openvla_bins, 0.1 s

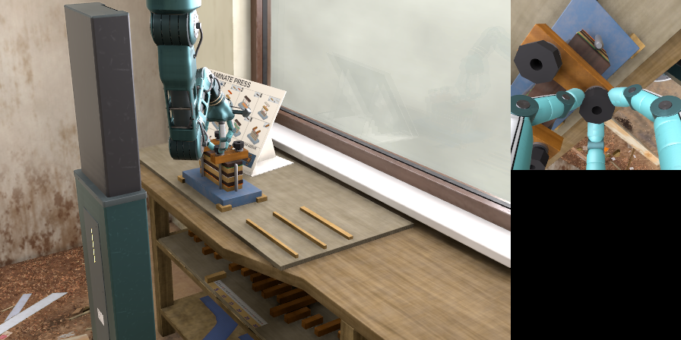R -114 -75 2158, 0 93 37, -71 26 -65, 28, tips 0 -22 151, 20 11 151, -19 11 151. Base. Camera 926, 0 -93 -37

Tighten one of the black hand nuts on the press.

128 128 128 128 148 136 23 128 128 128 128 128 128 128 128 128 128 128 128
